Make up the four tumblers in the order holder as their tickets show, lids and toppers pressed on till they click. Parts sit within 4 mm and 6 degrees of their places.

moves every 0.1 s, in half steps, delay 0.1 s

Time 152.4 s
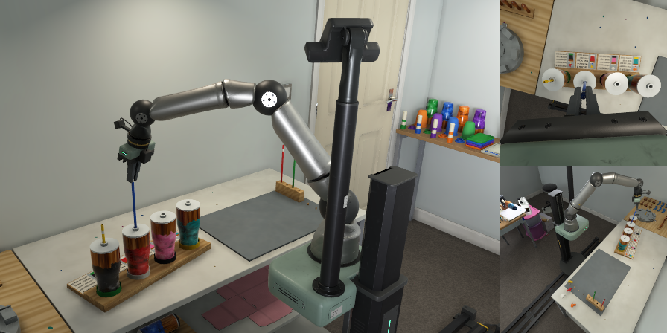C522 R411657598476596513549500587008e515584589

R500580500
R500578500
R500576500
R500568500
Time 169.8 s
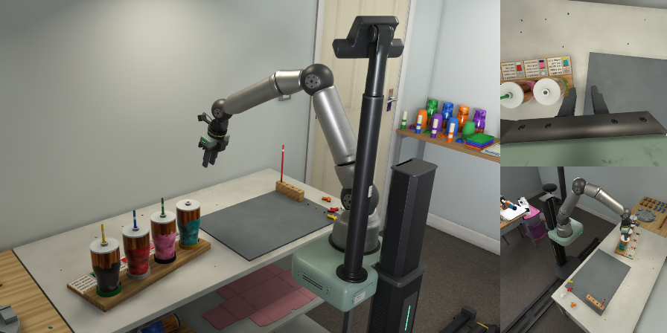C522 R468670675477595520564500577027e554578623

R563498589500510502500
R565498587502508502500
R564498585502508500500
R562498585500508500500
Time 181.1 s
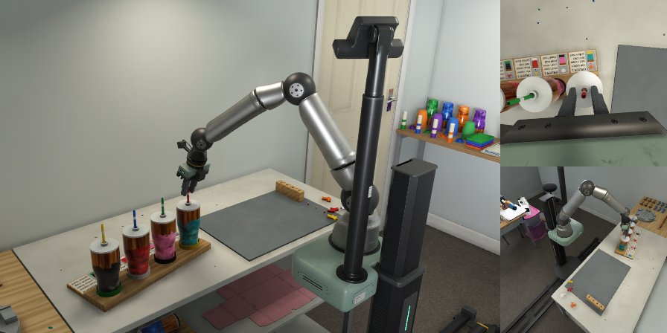C522 R448687646474594521563500577026e539584618

hold
hold
R500472500
R505446503
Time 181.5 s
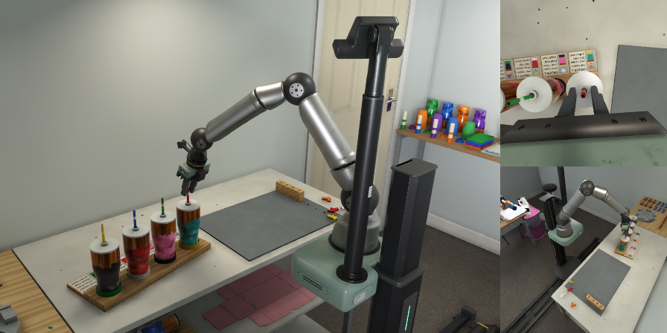C522 R448685646474594521563500577026e540584617

R532444518500502500500
R560458533498508500500
R580484541496526499500
R587506546495540497500
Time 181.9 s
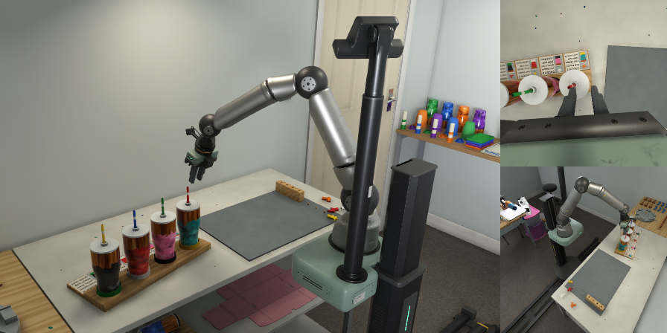C522 R457676651475594522568501574026e547579616

R590520549493544497500
R594526550493542497500
R594528550495540497500
R591530549495536497500
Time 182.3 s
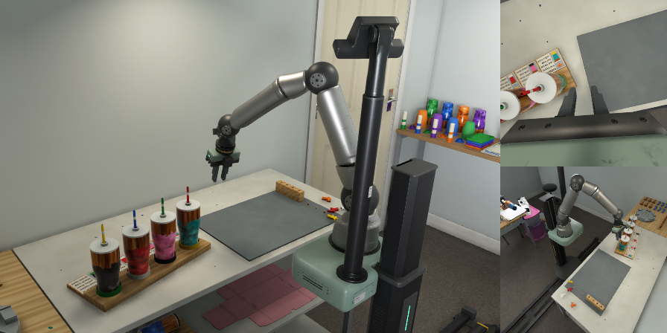C522 R480681663485596524589502545026e556575615

R594532550495536497500
R594530550495536497500
R591530549495534497500
R591530549496534499500
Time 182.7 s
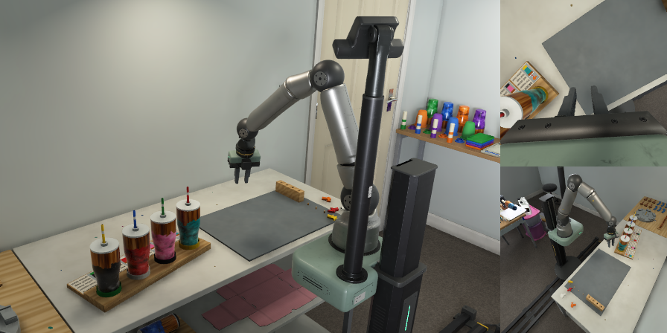C522 R498687672493597523598502522026e559574616

R593530548496536499500
R593530548495536497500
R591530549495534497500
R591530549496534499500
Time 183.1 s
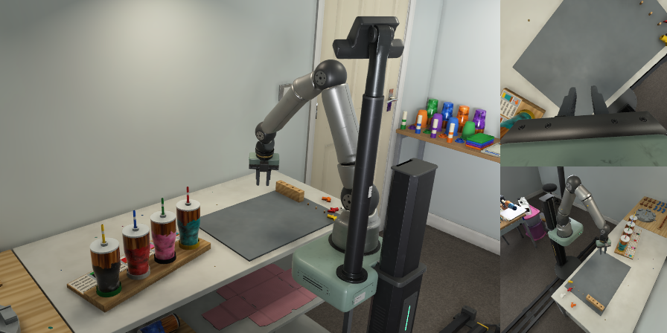C522 R519694683500598521600501495026e562575620

R593530546496534499500e516508538
R593530548494534501500
R591530549495536503500
R591530547496536503500
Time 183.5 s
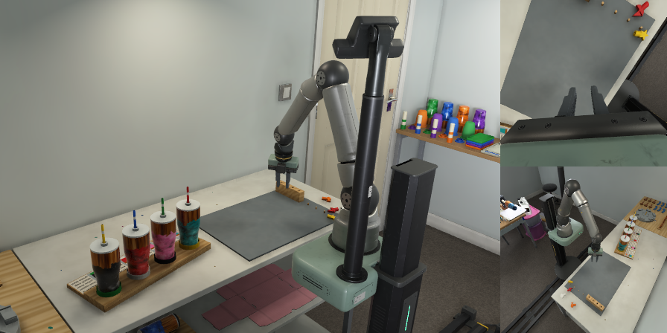C522 R540701694504599516595501469026e565576628

R589530547496534503500
R591530549496534503500
R591530549496534503500
R589530547496534503500
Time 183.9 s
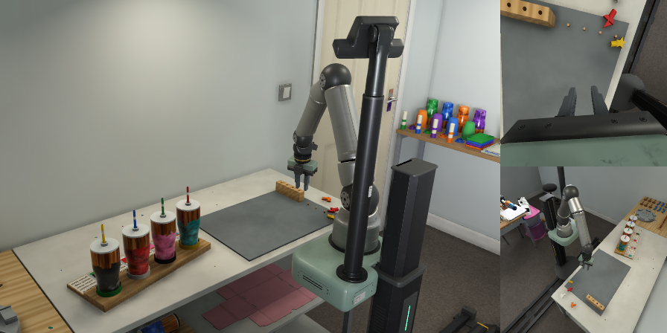C522 R562708706506599511581502442026e571582641

R590530549496536503500
R590530549496536503500
R591530547497536505500
R589530547497538505500
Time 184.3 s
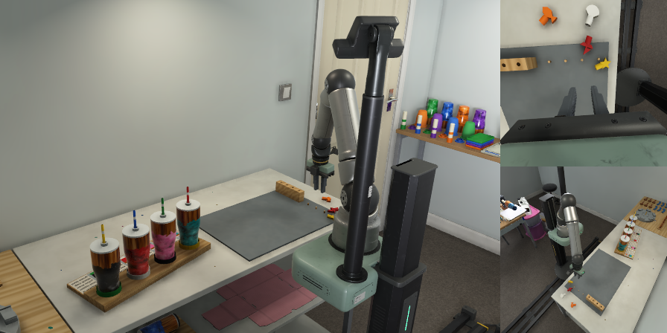C522 R582715716505600506562501422026e578589653

R587534548496542503500
R585540546496542503500
R582546543496534503500e545552550
R573550538498524502500
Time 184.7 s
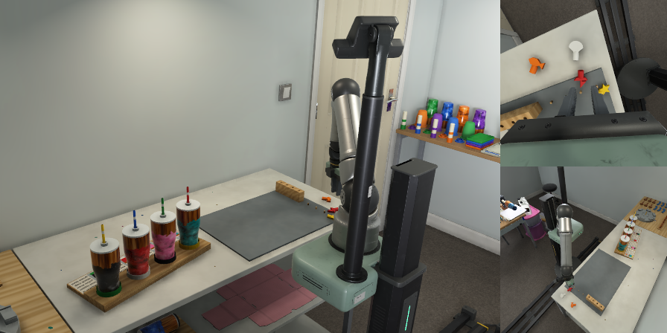C522 R599723725504600502538500408026e583597662

R550548527500512502500
R527542515
R511524506
hold
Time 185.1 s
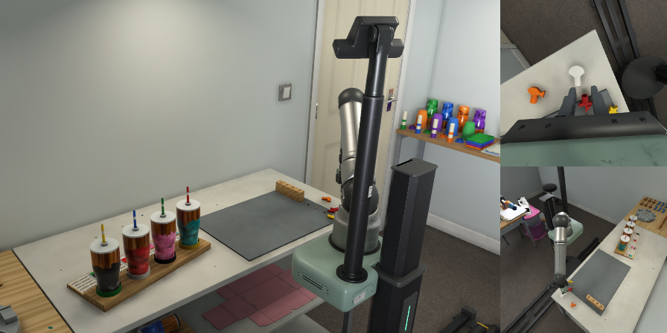C522 R609733730503600501531500405026e591608670

hold
R478508492501498496500
R461520488502498491500
R456528486502498491500
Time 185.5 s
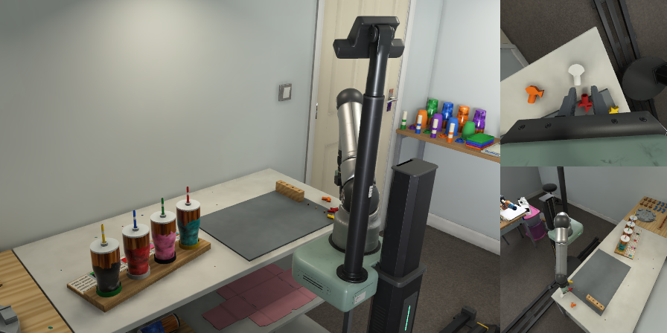C522 R605735729506600502532500405026e587608670

R469534490501498496500
R485536495
R495534497
R500520500
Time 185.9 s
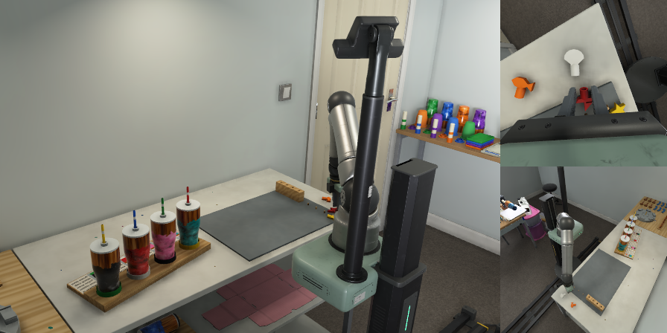C522 R600742727508600503533500405026e583612673

R500506500
hold
hold
R500500500500500500474
hold
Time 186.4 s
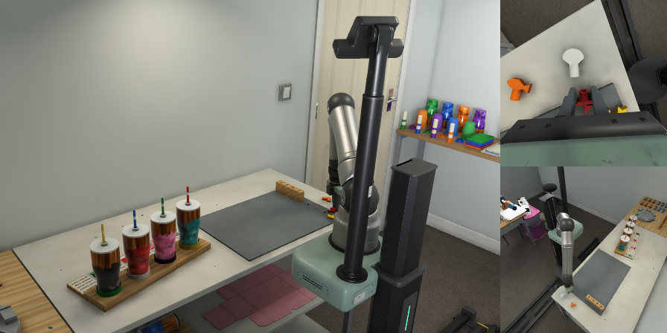C522 R600743728508600503533500405019e583612673

hold
hold
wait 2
R500470500
R495440497
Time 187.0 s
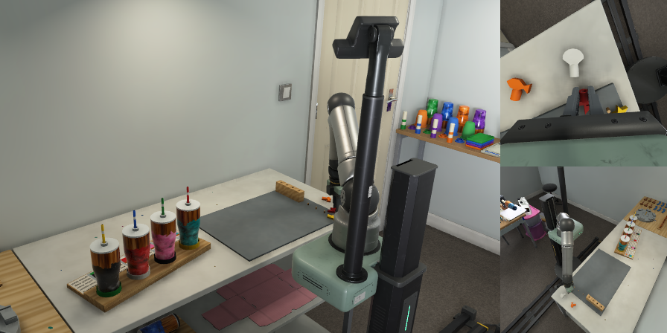C522 R600743727508600502533500405015e583612673

R483416487
R469408476500498498500
R456418466496492499500
R451436461492484500500
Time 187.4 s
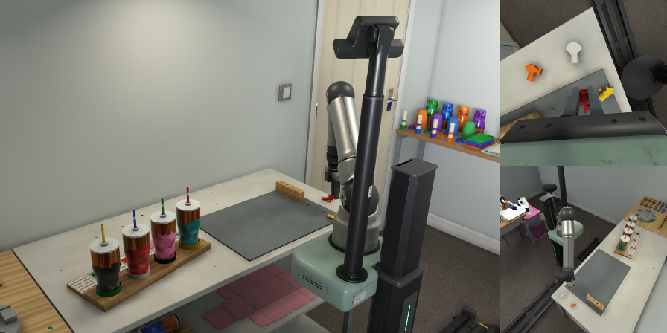C522 R595724724509600503534500406015e580600664

R454454462485470499500
R458466466479458498500
R460474465477454498500
R458474464477454498500
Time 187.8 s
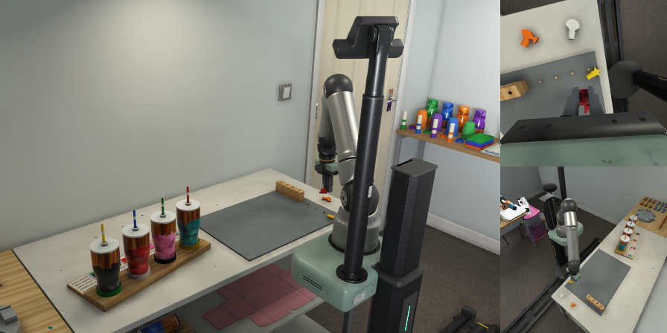C522 R584714715511599492560487421015e575592655

R455474458479452498500
R450476457479452498500
R448478455477452498500e487492486
R446480454477452497500e485494489
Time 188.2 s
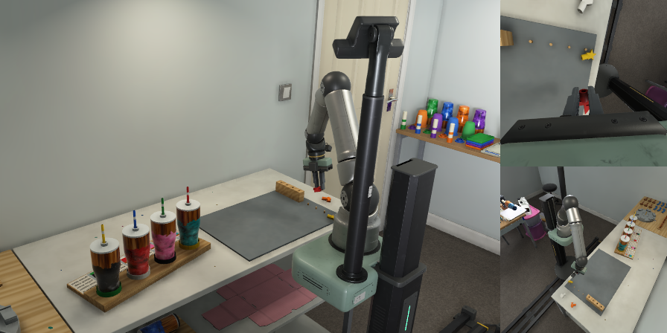C522 R575709706516597482582477447015e573589652

R443480452477454497500
R439480449477454498500
R439482449479452498500
R439482449479452498500
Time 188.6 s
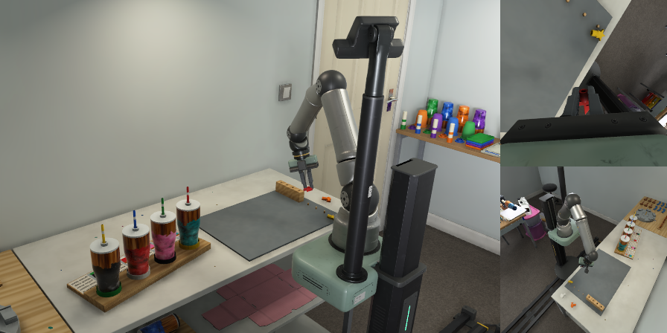C522 R560704694528592473594469490015e567587648

R439482449477454498500
R439482449477454498500
R439482449477452498500
R439482451477452498500
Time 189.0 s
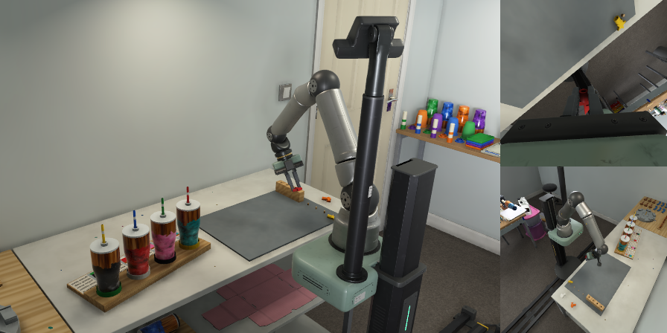C522 R549700684538588470592469524015e562587646

R439482451479454498500
R439482451479454498500
R439482453477452497500
R439482453477452497500
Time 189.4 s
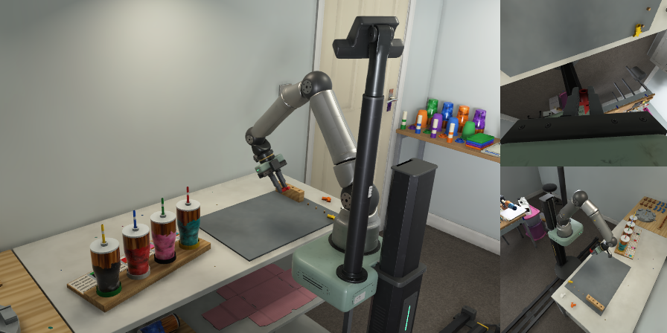C522 R535696673550582472575474561015e555588643

R438482453479454498500
R437482451479454498500
R439484453477452498500
R440482455477452498500
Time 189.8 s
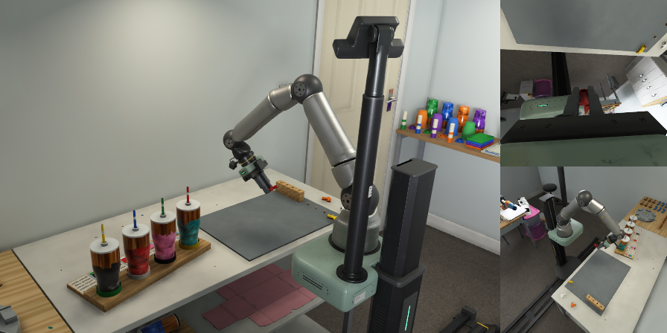C522 R521692663561577480547486587015e548590640

R438482455481454498500e468514492
R441484459483458497500
R464490475489474498500
hold
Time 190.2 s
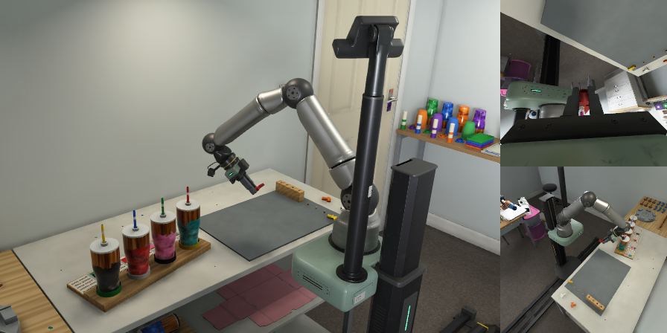C522 R508688653567573491515499599015e540593637

hold
hold
hold
hold
R473492485509478496500
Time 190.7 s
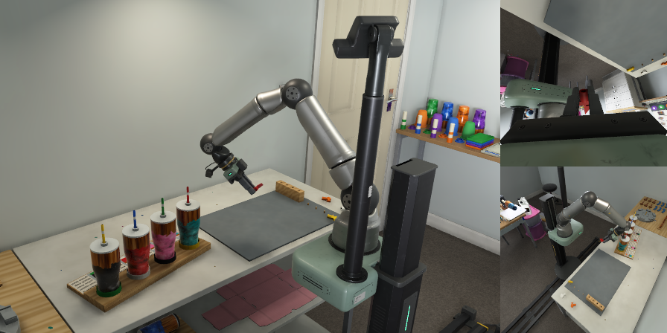C522 R508688653567574491515499599015e540593637

R445484468517458493500
R430482457521452492500
R433482462521452492500
R434480464521452492500
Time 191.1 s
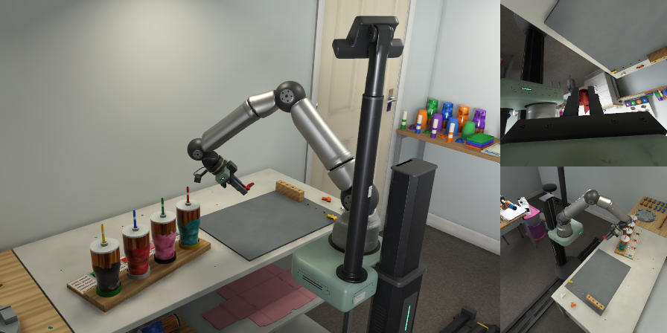C522 R498685648570570515490489599015e532594630

R431480461521452492500
R431480461521452492500
R431480461521452492500
R429478461521452492500
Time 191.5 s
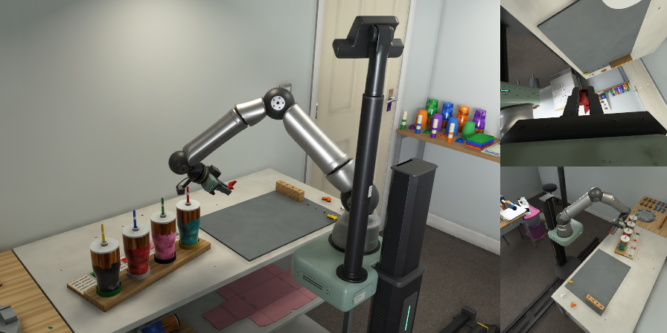C522 R481680638560559554450475583015e521598615

R429478459520452490500
R428480457518452490500
R428480457519452492500e481510438
R426478458521452492500e485508438
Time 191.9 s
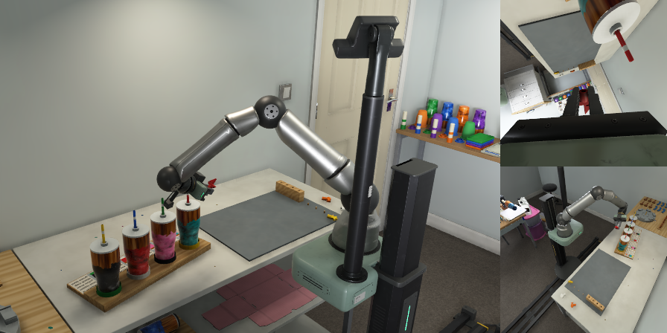C522 R465676629539545580422469555015e515601602

R426476456521452492500
R424478458521452492500
R424480456521452492500
R423480452519450492500
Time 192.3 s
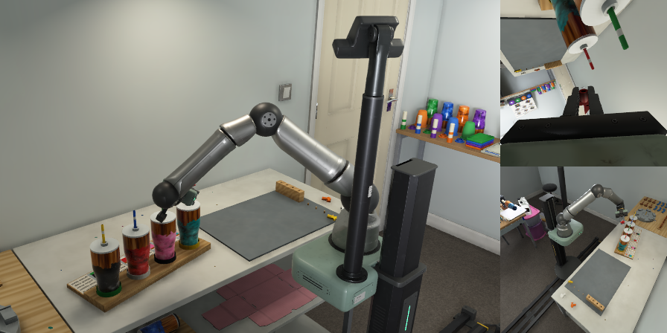C522 R448671620509530595407469518015e512603592

R425480452519450492500
R430482455521452492500
R432484455521452492500
R436488456519452492500e504496489
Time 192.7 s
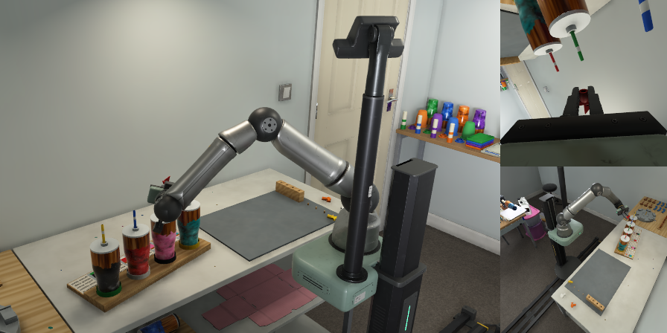C522 R432666609474515595405476478015e512604585

R441490459519452492500e505494497
R443492461521452492500
R445494462521452492500
R450498463518450490500
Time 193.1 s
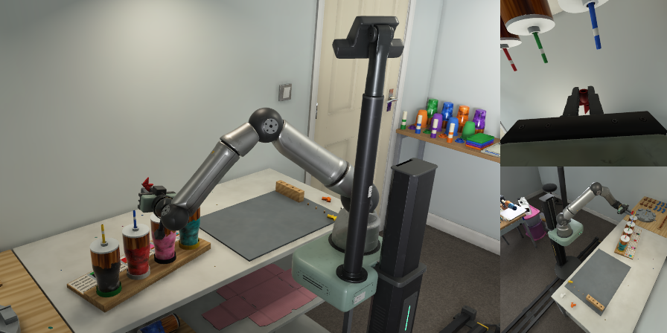C522 R420664601446505584416486447015e513603584

R452504465516454491500
R444518456513470495500
R437534451506486499500
R452546463
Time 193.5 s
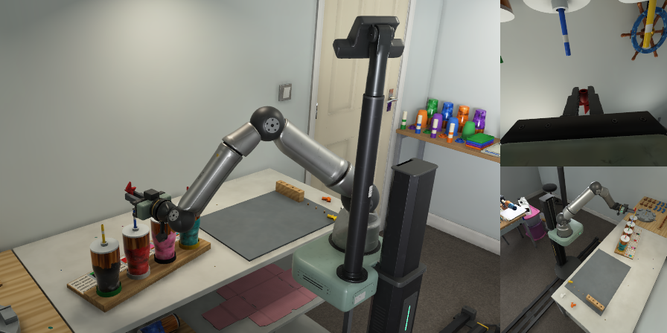C522 R406667590422500562438500422015e510607582

R478544484500498500500
R493528495
hold
hold
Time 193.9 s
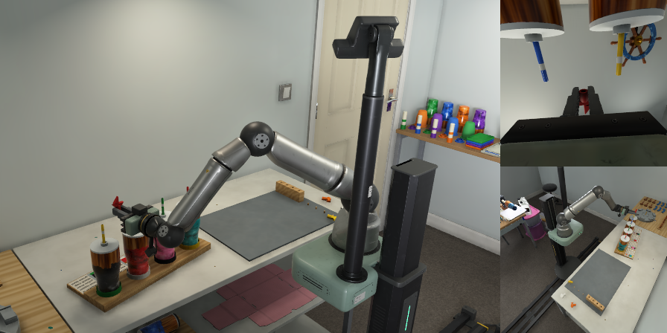C522 R401674586421500561439500421015e507613580

hold
hold
hold
R489502488
R478504472502500502500e486526491
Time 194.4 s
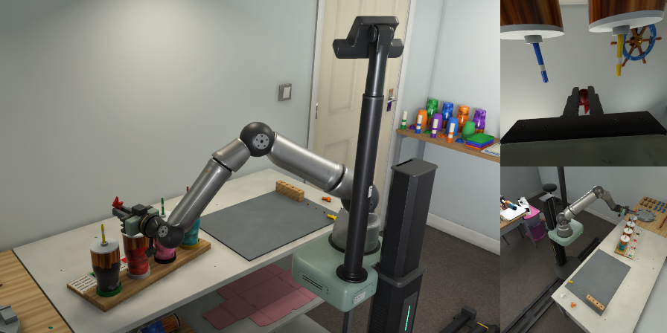C522 R400674586421500561439500421015e506613579

R469506457503500504500
R465506456503500504500
R470504461
R478504472502500502500
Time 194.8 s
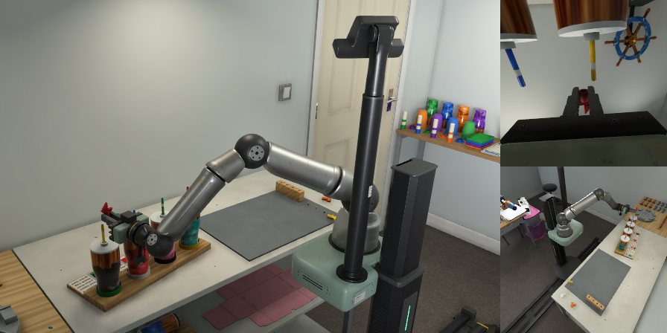C522 R393676576421497562438500421015e503622575

R489502486
hold
hold
hold
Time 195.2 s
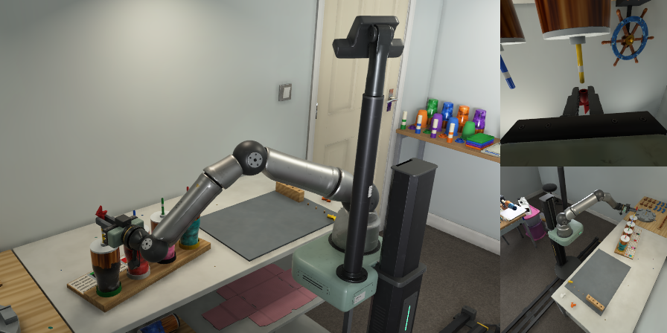C522 R392676575421496562438500421015e502624573

R500512500
R502522500
R502524500
R500518500
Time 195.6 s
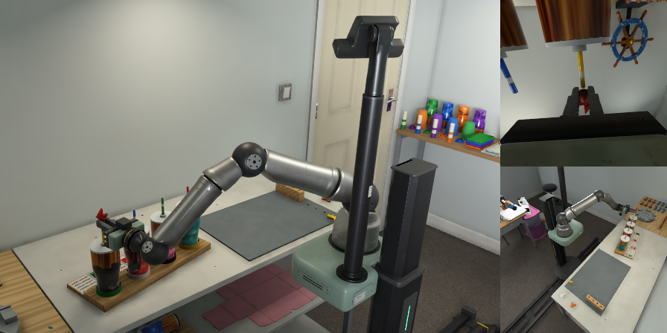C522 R392680575421496562438500421015e501626573

R500510500
hold
hold
R500500498
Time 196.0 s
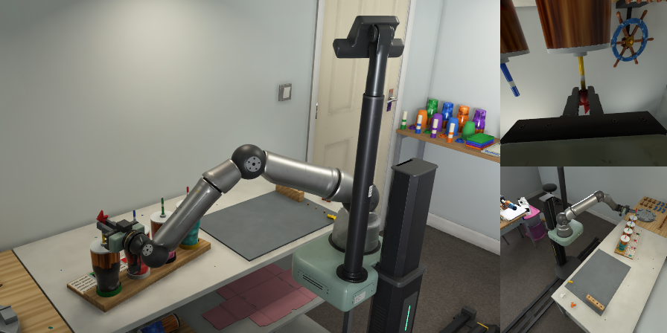C522 R392680575421495562438500421015e501627572

R500494498
R502496498
R504500499
R502506500
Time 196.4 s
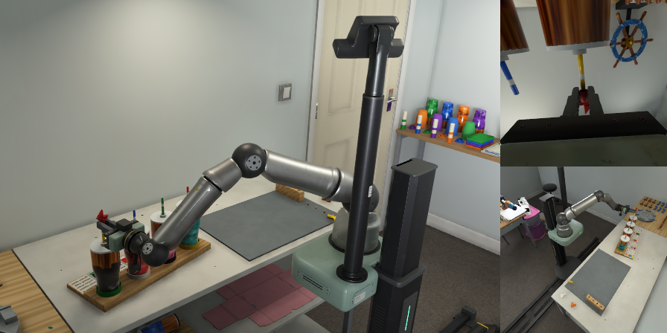C522 R393679574421496562438500421015e501626572

R500508500
R500508500
hold
hold
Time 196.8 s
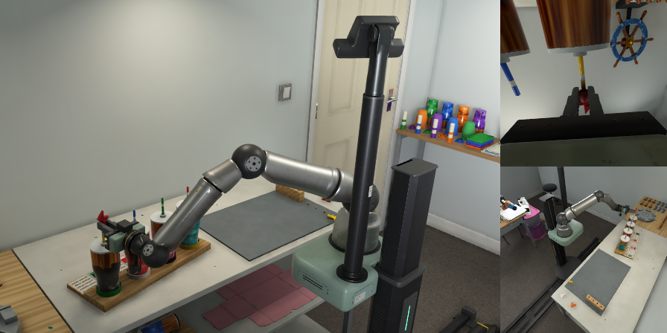C522 R393680574421495562438500421015e501627572

R500500498
R500494500
R496494503
R495500505
R496508503
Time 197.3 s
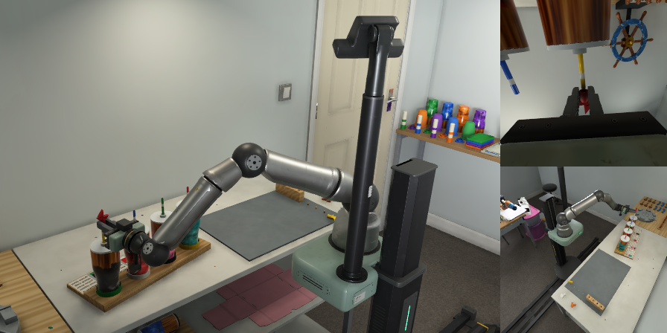C522 R392679575421496562438500421015e502626572

R498510500
R500506500
hold
hold
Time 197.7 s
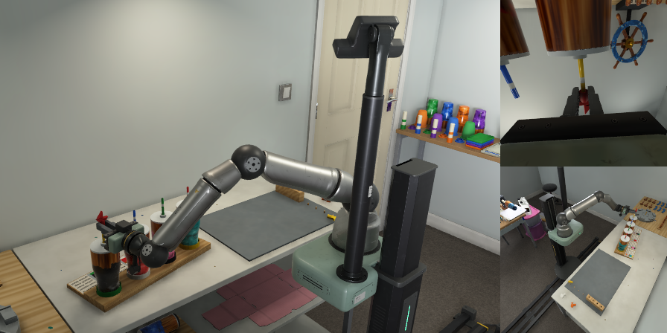C522 R392681575421496562438500421015e501627572

hold
R500508500
R500516500
R500520500
R500520500
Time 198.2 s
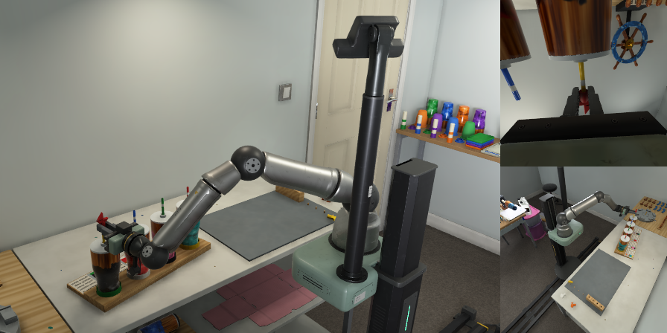C522 R392682575421496562438500421015e501628572

R500522498e495514507
R500528498e493518504
R500528500
hold
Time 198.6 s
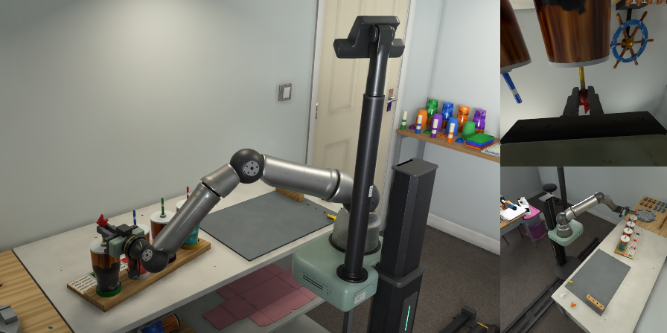C522 R392683575422493562438499421015e500631572

R500528500
hold
R500526500
R500516500
R500506500
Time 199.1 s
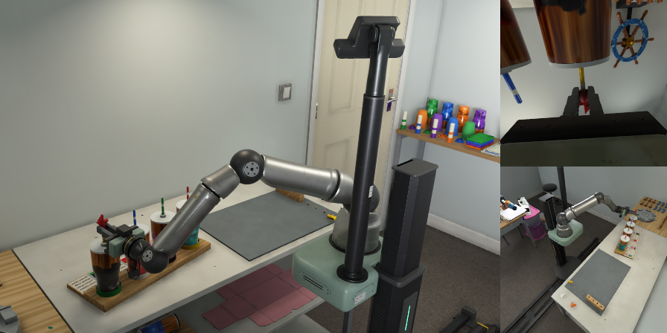C522 R392683575421494562438500421015e500630572

R500504500
hold
hold
R500504500500500498509
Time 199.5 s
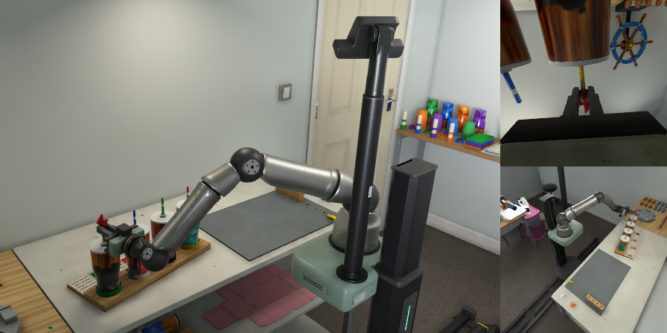C522 R392683575421496561438500421015e500629573

hold
R500498500500500500500
R502492500500500502500
R502490500503500504500
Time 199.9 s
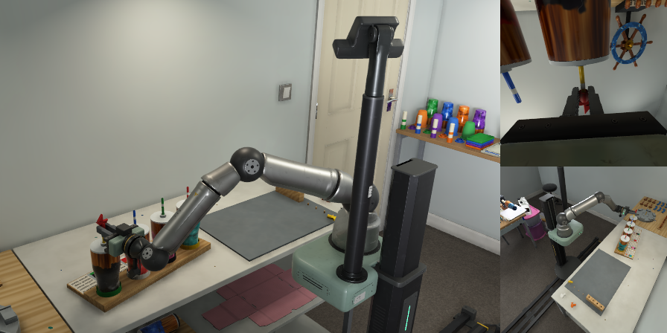C522 R392683575421496561439500421016e500629573

R504494497505500505509
hold
hold
R500498500
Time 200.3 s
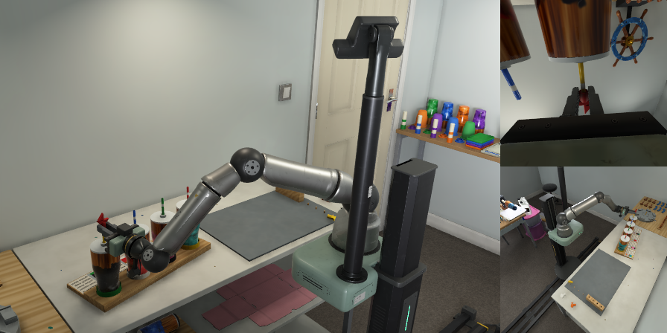C522 R392682574421492561439500421016e500629572

hold
R500500500
R500508500
R500514500
hold
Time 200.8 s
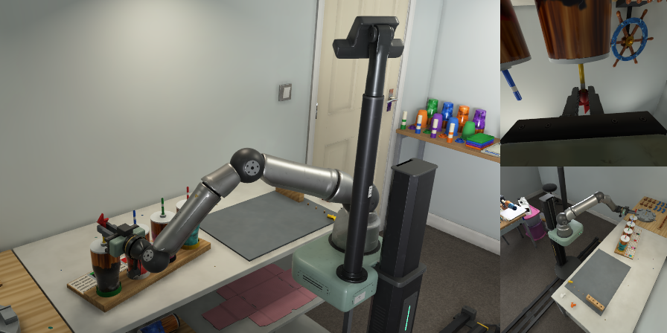C522 R392683574421492561439500421016e500630572

R500502500
hold
hold
R500502500500500500512
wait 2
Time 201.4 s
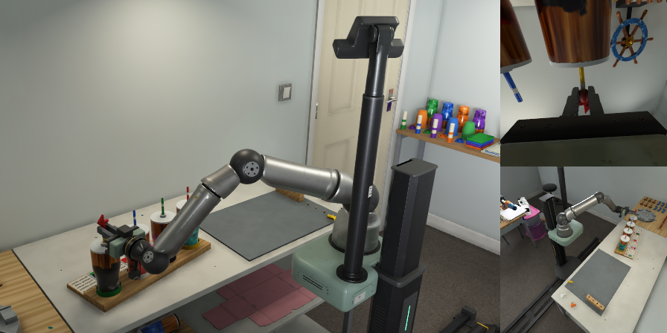C522 R392683574421492561439500421027e500630571

hold
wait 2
R500500500500500500472
hold
hold
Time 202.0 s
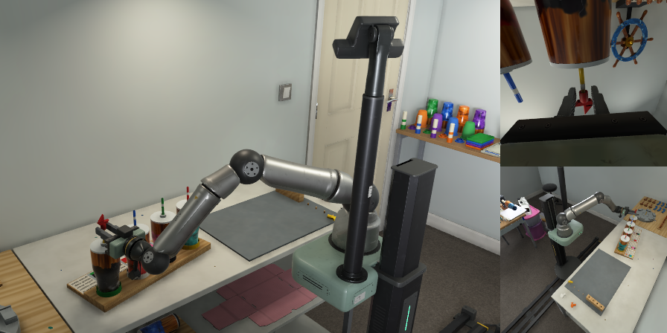C522 R392683574421492561439500421015e500630571

hold
R498498500
R498496500497500496500
R498494502494500493500
R496496503492500491500
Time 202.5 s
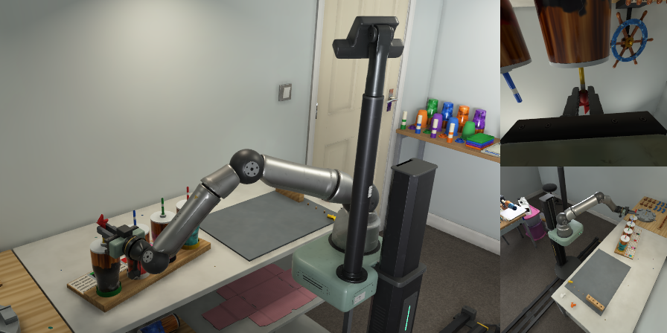C522 R392683574421494561439500421015e500630572

R496502503494500493500
R498508502
R500508502500500498513
hold
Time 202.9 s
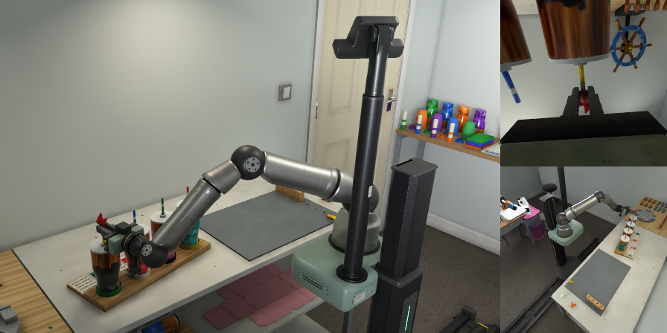C522 R392683575421499561439500421015e501628573

hold
hold
hold
hold
R521498483
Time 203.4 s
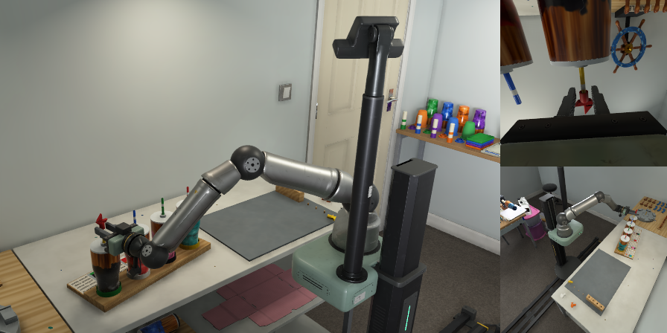C522 R392684575421500561439500421028e501628573

R540488467
R533448473e520454500
R514410491
R507394505
